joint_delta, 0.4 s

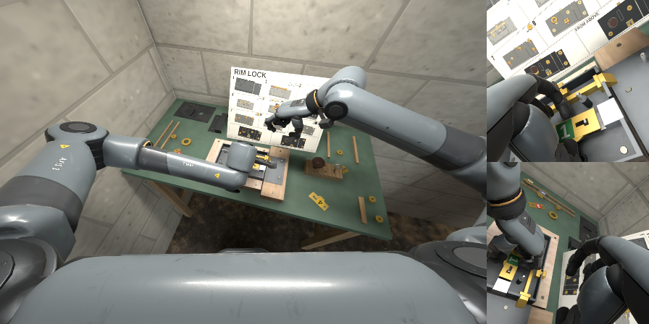R joints 36 73 -36 129 82 -58 -2, 505 -138 1044, 2 1 -100, 51 86 2, 26, tips 17 17 108, 27 75 109, 6 44 75, -13 40 66. L joints 66 41 -94 120 25 -78 102, 467 -25 904, -3 0 -100, -100 9 3, 15, tips 17 -25 108, 26 -66 109, 6 -45 64, -13 -42 57. Torso joints 711. Base. Camera 120 -1 1452, 55 -1 -84, -1 -100 0

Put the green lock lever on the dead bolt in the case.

R500500500500500500500500t500500500i500500500m500500499r500500499 L509489522472593511451485t500496498i499506498m500500500r500501501 B500500500
